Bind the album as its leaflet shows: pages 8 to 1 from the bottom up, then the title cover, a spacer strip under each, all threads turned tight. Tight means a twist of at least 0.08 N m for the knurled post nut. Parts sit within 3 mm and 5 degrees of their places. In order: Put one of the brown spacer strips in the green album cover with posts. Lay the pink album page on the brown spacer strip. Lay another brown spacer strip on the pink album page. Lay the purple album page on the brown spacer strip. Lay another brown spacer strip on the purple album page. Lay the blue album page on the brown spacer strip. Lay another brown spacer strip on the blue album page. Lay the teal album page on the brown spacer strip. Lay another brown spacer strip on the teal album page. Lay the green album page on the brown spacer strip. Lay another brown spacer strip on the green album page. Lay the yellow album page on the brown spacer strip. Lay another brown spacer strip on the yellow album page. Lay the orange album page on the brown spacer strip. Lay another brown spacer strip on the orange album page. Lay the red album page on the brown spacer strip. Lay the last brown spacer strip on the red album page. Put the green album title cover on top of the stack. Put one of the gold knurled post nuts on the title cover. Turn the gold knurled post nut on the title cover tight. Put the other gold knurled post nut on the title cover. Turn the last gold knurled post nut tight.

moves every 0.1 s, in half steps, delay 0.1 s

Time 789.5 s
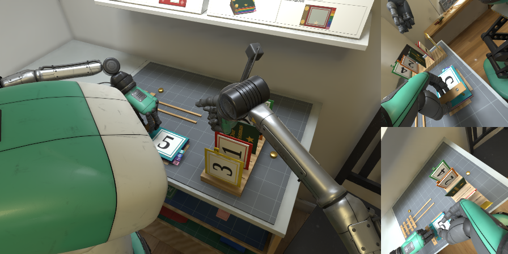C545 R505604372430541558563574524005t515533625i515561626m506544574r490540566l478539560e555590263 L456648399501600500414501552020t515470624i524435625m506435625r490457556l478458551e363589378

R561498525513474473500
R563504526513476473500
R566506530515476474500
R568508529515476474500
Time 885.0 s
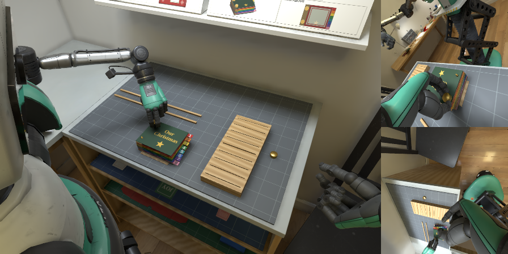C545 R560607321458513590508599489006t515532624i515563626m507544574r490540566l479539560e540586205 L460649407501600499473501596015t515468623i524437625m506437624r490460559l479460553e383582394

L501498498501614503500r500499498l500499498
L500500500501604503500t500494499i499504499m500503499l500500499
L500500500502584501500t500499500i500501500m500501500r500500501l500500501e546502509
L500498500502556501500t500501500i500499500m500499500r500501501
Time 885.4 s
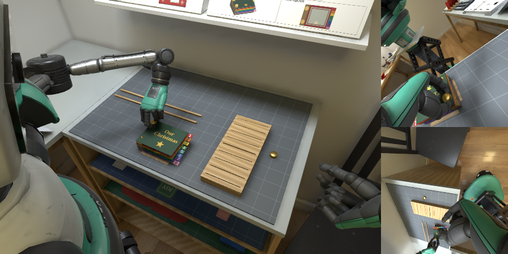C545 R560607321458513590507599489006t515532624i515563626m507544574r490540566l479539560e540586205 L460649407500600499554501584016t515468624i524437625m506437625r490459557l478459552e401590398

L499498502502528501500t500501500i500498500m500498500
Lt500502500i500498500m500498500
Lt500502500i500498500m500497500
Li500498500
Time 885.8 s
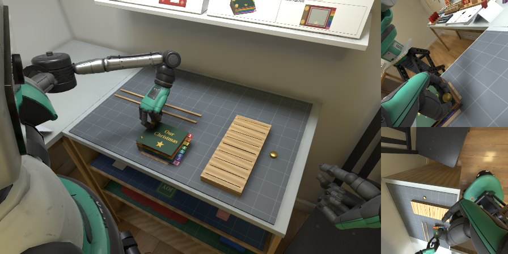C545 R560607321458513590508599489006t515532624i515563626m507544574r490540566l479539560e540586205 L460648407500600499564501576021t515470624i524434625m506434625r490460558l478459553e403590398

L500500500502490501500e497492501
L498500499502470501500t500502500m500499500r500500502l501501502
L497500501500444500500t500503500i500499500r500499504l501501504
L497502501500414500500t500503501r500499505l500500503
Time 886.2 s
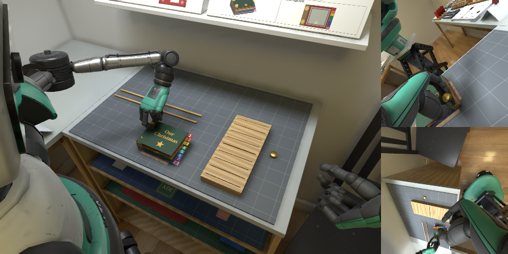C545 R560607321458513590508599489006t515532624i515563626m507544574r490540566l479539560e540586205 L460648407499600500552500585024t515472624i524433625m506433625r490460559l479460554e402589398

L497500501501394498500r500500504l500500503
L497498501501388498500m500499501r500501503
L498498499501388498500r500500502l500500502
L498498499501386498500m500499500r500500502
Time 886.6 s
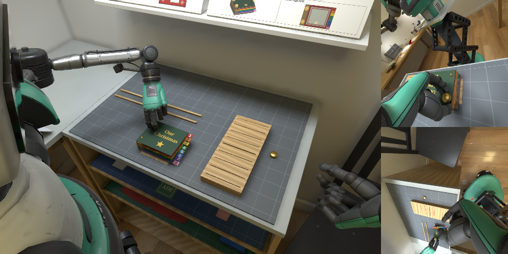C545 R560607321458513590508599489006t515532624i515563626m507544574r490540566l479539560e540586205 L459649407499600501470499595027t515474625i524432625m506432625r490460565l478460558e385582395

L498500499499386497500l500500501
L498500499499386497500
L498500499501392498500e439426464
L499500497501406498500l501501501
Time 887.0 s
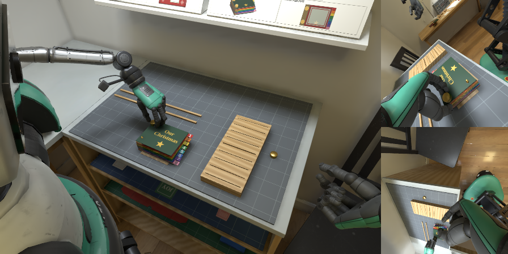C545 R560607321458513590508599489006t515532624i515563626m507544574r490540566l479539560e540586205 L459649407499600500414499551028t515474625i524432625m506432625r490460566l478460559e373571390

L500500500501418498500
L500500500500428500500t500495500i500504500m500504500e491446485
L501500498500440500500t500494500i500505500
L502500494501454498500m500504500
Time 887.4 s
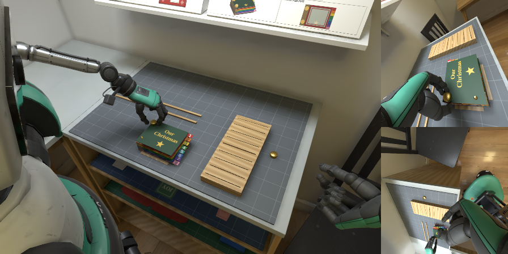C545 R560607321458513590508599489006t515532624i515563626m507544574r490540566l479539560e540586205 L459649407498600500400498491022t515471625i524435625m506434625r490460566l479461560e367557385

L501500498501488498500t500498499i499501500m500501500
L499500502500522500500t500494498i499503499m500503499r500500499l500500499
L498500504500546500500t501489497i499505499m500505499r500500497l500500497
L499500502500562500500t501488497i499507498m500505498l501500497
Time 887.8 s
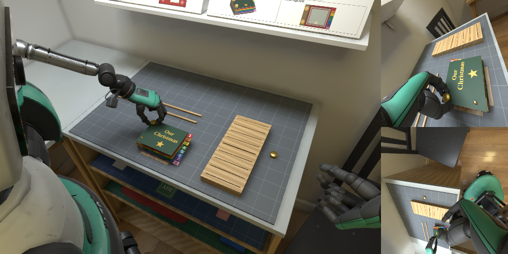C545 R560607320458513590508599489006t515532624i515563626m507544574r490540566l479539560e540586205 L459649407499600501400499494017t515469624i524436625m506436625r490460566l479461559e368556385

L502500501498570499500t500489497r500500497
L502500501497578501500i499508498m499505498r500500497l501499497
L502498501500594500500i499507498
L502498501500608500500t499490497r500500497
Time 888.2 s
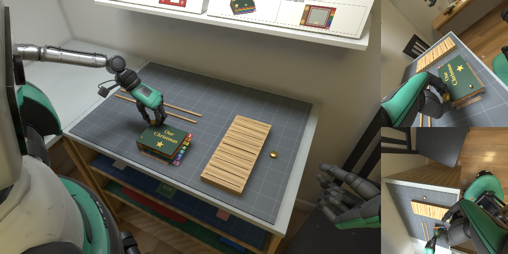C545 R560607321458513590508599489006t515532624i515563626m507544574r490540566l479539560e540586205 L459649407499600500411499546015t516468624i524437625m506437625r490460562l479461555e370566388

L502500501500612500500i499506498r500500497l500500498
L500498500500614500500t499491498m500503499l500500498
L500498500502614501500i500505499r500499497l500500498e588562524
L503498499501614503500t500492498l500499498
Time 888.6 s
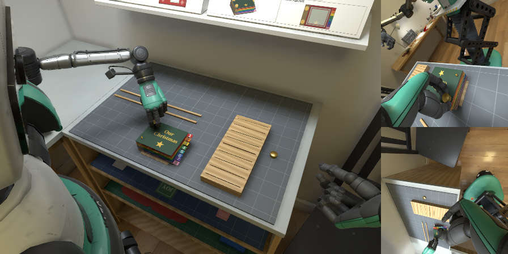C545 R560607321458513590508599489006t515532624i515563626m507544574r490540566l479539560e540586205 L459649407501600499474501596016t515468624i523438625m506437625r491460559l479460553e383583394

L503498499501614503500t500493498i500504499
L503500499502604501500t500496499i499502499m500502499e567518511
L502498501502584501500t500499500i499500500m500501500r500500501l500501501
L500498500504548502500t499500500i500499500m500499500e526492506
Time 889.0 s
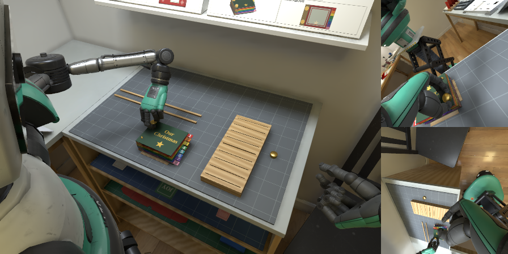C545 R560607321458513590507599489006t515532624i515563626m507544574r490540566l479539560e540586205 L460649407500600499554501584017t515469624i524437625m506437625r491459557l479459552e401590398

L500500500502498501500t499501500i500499500m500498500
L497500501502452501500t499502500i500498500m500497500
L497500501502416501500t500503500i500497500m500497500
L497500501500394500500t500504500i500496500m500497500
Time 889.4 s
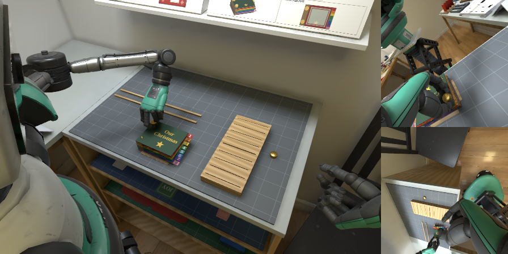C545 R560607321458513590508599489006t515532624i515563626m507544574r490540566l479539560e540586205 L460649407499600500539500592021t514470625i524435626m506434625r491459558l479460552e400589398

L497500501500386500500t500504500r500500502l501500502
L497500501500386500500l500500503
L498500499501386498500
L498498499501386498500r500500502
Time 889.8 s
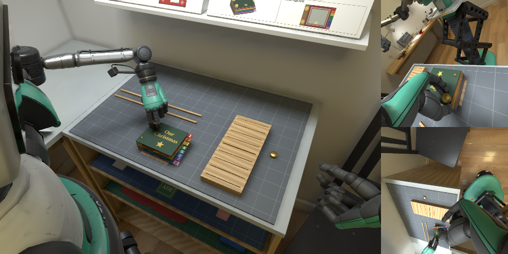C545 R560607321458513590508599489006t515532624i515563626m507544574r490540566l479539560e540586205 L459649407499600500451499587027t514474625i524432625m506432625r491459560l478460555e381579394

L498500499501386498500l500500501
L498500499501392498500r499500502l500500502
L498500499501406498500r499500502
L498500499501418498500t501500500
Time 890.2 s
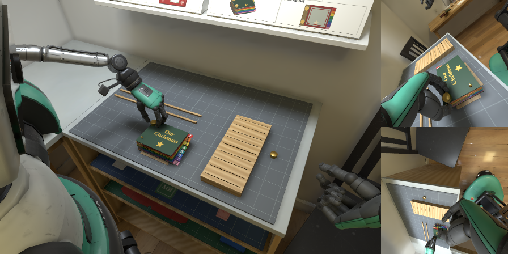C545 R560607320458513590508599489006t515532624i515563626m507544574r490540566l479539560e540586205 L459649407499600500404499528028t514475625i524432625m506432625r490459562l478460557e369564387

L498500499503428499500t501494500i500505500m501504500r500500504l501501503e495438485
L500500500501442498500
L502500496498454499500i500505500m500504500
L501500498500482500500t500497499i499502500m500501500
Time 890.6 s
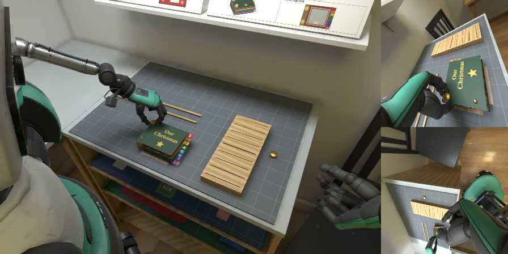C545 R560607320458513590508599489006t515532624i515563626m507544574r490540566l479539560e540586205 L459649407499600500401499488019t515470625i524435626m506435625r490459566l479461560e368555385

L500500500500516500500t500494498i499503499m500502499r500500499l500499498e493516501
L499500502500538500500t501489496i499505498m500504498r500500497l501500497
L499500502500556500500e491552505
L500500500500570500500i499506498r500500497l501500497
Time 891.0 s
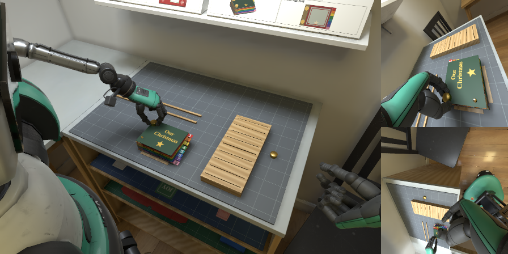C545 R560607321458513590508599489006t515532624i515563626m507544574r490540566l479539560e540585205 L459649407499600500400499501016t516467624i524436625m506436625r490459564l479461558e368556385

L502498501500580500500t500491497i499507498m500505498r500500497
L502498501500594500500t499492498i499506499m500504499l500500497
L502498501500606500500r500500497l500500498
L502498501500612500500t499490497i499506498l500500498
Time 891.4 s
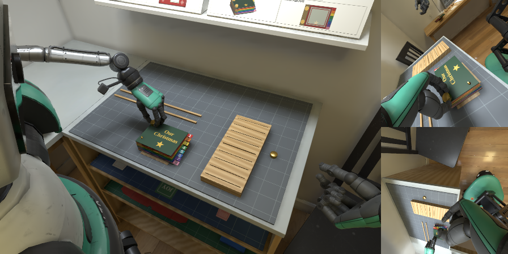C545 R560607321458513590508599489006t515532624i515563626m507544574r490540566l479539560e540586205 L459649407500600500426500567016t516468624i523437625m506437625r490460560l479461554e374573391

L502500501500614500500t500489497r500499497l500499498
L502500501499614502500m500505498e587566525
L502498501501614503500r500499498
L503498499504614502500
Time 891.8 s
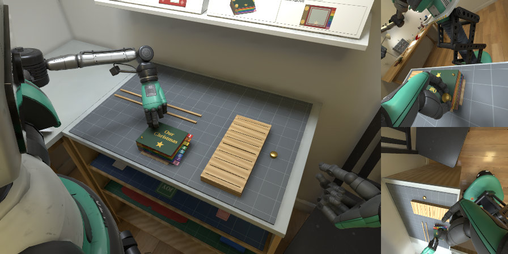C545 R560607321458513590508599489006t515532624i515563626m507544574r490540566l479539560e540586205 L460649407500600499500501600016t515468624i523437625m506437625r490459558l479460552e391587396

L501498498502608501500t500492498i500504499m500503499l500499499
L500498500501588503500t500498500i500501500m500501500l500499500e552510506
L500498500501564503500t500501500i500499500m500499500r500500501l500500501e534494506
L500498500502534501500t500501500i500499500m500498500l500501501
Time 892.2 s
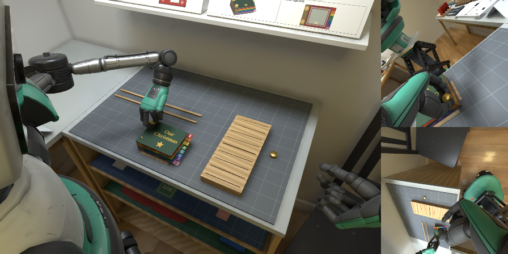C545 R560607321458513590508599489006t515532624i515563626m507544574r490540566l479539560e540586205 L460649407500600499557501582017t515469624i524436625m507437625r490459557l478459552e401590398

Lt500502500i500498500m500498500
Lt500502500i500498500m500497500
Lt500502500
Lt500503500r500500501l501500501
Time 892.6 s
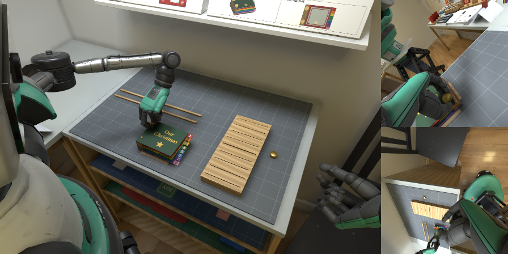C545 R560607321458513590508599489006t515532624i515563626m507544574r490540566l479539560e540586205 L460649407500600499564501577023t515471624i524434625m507433625r490459558l478460553e403589398

L500500500502494501500i500499500m500499500r500501504l501501504
L500500500502474501500t500502500i500499500r500501504
L497500501500450500500t500502500i500499500m500499500r500501504l500501503
L497500501500420500500i500499500r500500504l500500502
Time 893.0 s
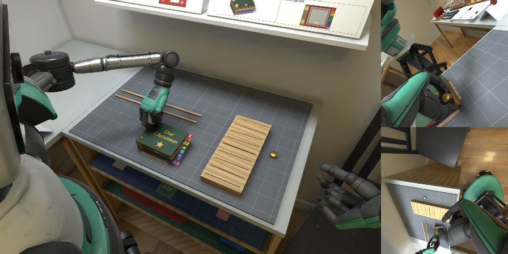C545 R560607321458513590507599489006t515532624i515563626m507544574r490540566l479539560e540586205 L460649407499600500554500584026t515473624i524433625m507432625r491460562l479461556e402589398

L497500501500398500500r500500502l500500502
L497498501501388498500r500500502
L498498499501386498500l500500502
L498498499499386497500
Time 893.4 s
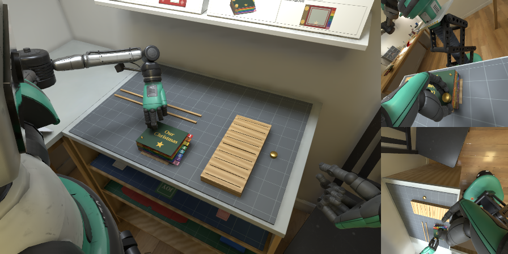C545 R560607321458513590508599489006t515532624i515563626m507544574r490540566l479539560e540586205 L459649407499600501483499599028t515475624i524432625m507432625r491460565l479461558e390586396

L498500499499388497500r499500501
L498500499501388498500
L498500499501390498500e437426465
L498500499501402498500
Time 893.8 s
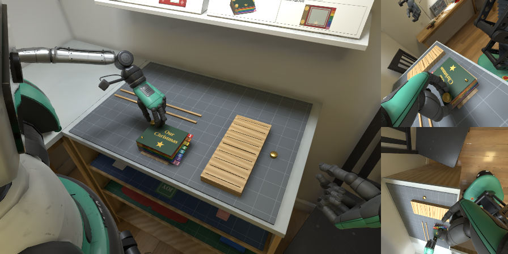C545 R560607321458513590508599489006t515532624i515563626m507544574r490540566l479539560e540586205 L459649407498600500416499555028t515475624i524432625m507432625r490460566l478461560e374572391

L498500499501416498500
L499500497501426498500t500497500i500502500m500503500e489444485
L501500498501438498500t500496500i500504500m500504500
L502500496500450500500t500496500m500505500
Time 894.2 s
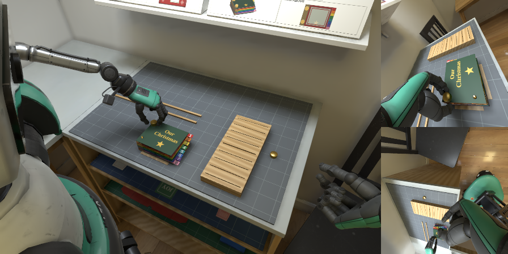C545 R560607321458513590508599489006t515532624i515563626m507544574r490540566l479539560e540585205 L459649407499600501400499493024t515473624i524434625m507434625r490460566l478461560e367557385

L501500498498480499500t500499500i500501500m500501500
L500500500500516500500t500497499i500501499m500501499r500500499l501500499
L498500504500544500500t500493498i499503499m500503498r500500497l501499498
L499500502500562500500t501489497i499505499m499505498l501500497
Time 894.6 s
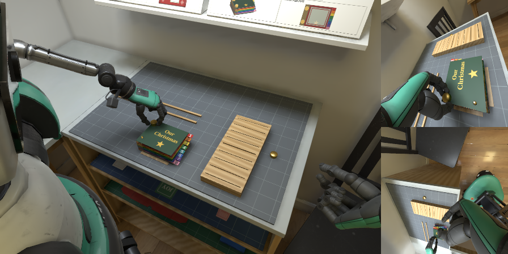C545 R560607321458513590507599489006t515532624i515563626m507544574r490540566l479539560e540585205 L459649407499600501400499493019t515470624i524436625m507435625r490460566l479461559e367556385

L500498500500572500500r500500497l501500497
L502498501500582500500i499506499m500504499r500500497l501500497
L502500501500596500500t500492498m500504499
L502500501500608500500t500491498i499506498r500500497l500500498
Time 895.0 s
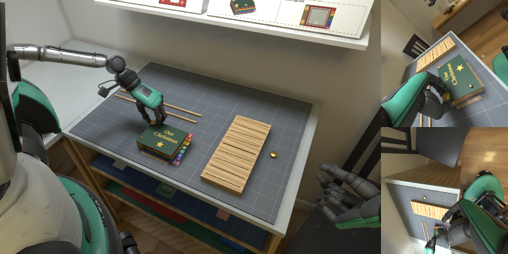C545 R560607321458513590508599489006t515532624i515563626m507544574r490540566l479539560e540585205 L459649407499600500416499555016t516468623i523436625m506438624r490460561l479461555e372569390

L500500500500612500500i500506498m500504499r500499497l500500498
L500500500500614500500t500490497l500500498
L500498500499614502500
L502498501501614503500i499506499r500499498l500499498e589548520
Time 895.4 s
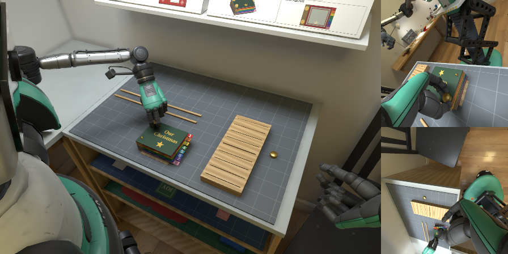C545 R560607321458513590508599489006t515532624i515563626m507544574r490540566l479539560e540585205 L459649407501600499473501596015t515468624i524437625m506438625r490459559l479461553e383582394

L502498501504614502500
L500498500504606502500t500494498i499504499m500503499l500500499
L500498500501584503500t500499500i500501500m500501500r500500501l500501501e547506507
L500498500501548503500t500501500i500499500m500499500
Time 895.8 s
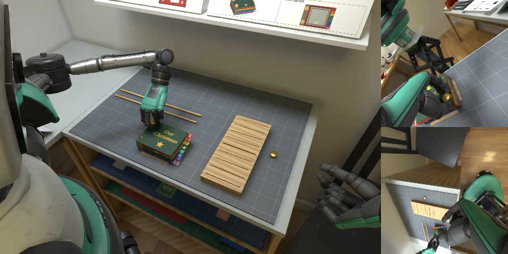C545 R560607321458513590508599489006t515532624i515563626m507544574r490540566l479539560e540586205 L460649407500600499554501584016t515468624i524437625m506438625r490459557l478460552e401590398

L499498502502498501500t500501500i500498500m500498500r500501501
L497500501502452501500t500502500i500498500m500498500e477488499
L497502501502414501500t500502500i500497500m500497500
L497500501502394501500t500502500i500498500
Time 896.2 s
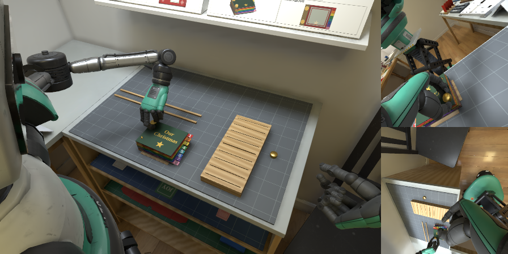C545 R560607321458513590508599489006t515532624i515563626m507544574r490540566l479539560e540586205 L460649407499600500540501592020t515470624i524434625m506435625r490460558l478461553e400589398

L497500501500386500500t500502500m500498500r500500501l501500501
L497500501501386498500r500500502
L497500501501386498500t500502500m500499500l501500502
L498500499501384498500r500500502
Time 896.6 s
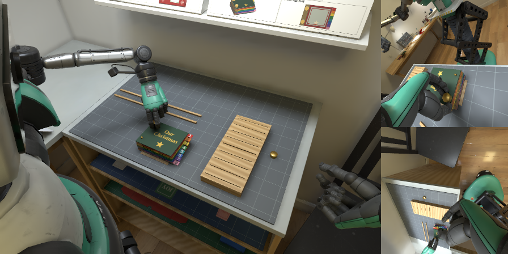C545 R560607321458513590508599489006t515532624i515563626m507544574r490540566l479539560e540586205 L459649407499600500461499592024t515472624i524433625m506433625r490460560l479461554e385582395

L498500499501384498500r500500502
L498500499501392498500l500500501
L498500499501406498500
L498500499501416498500
